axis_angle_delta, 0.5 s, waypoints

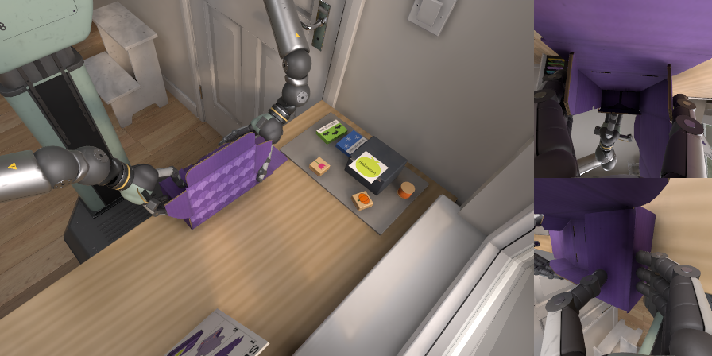R 435 60 850, 18 54 -82, 9 -84 -54, 37, tips 0 -30 145, 23 24 147, 0 25 147, -23 24 146. L 453 278 821, -2 -80 -60, 100 -3 0, 126, tips 0 76 145, 23 -74 147, 0 -72 148, -23 -72 147. Base. Camera 904 -109 1608, -38 41 -83, 69 72 5

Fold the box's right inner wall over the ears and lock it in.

right position: 0.0 0.1 -0.1; rotation: 0.39 0.04 0.92 0.1; gripper: 3.5; thumb: 0.0 0.1 0.0; index: 0.0 -0.1 -0.1; middle: 0.0 -0.1 0.0; ring: 0.0 -0.1 0.0
left position: 0.1 -0.1 -0.1; rotation: 0.07 -0.24 0.97 0.5; gripper: 12.6; thumb: 0.0 -0.3 0.2; index: 0.0 0.0 0.0; middle: 0.0 0.1 0.0; ring: 0.0 0.5 0.2
base: 0.0 0.0 0.0
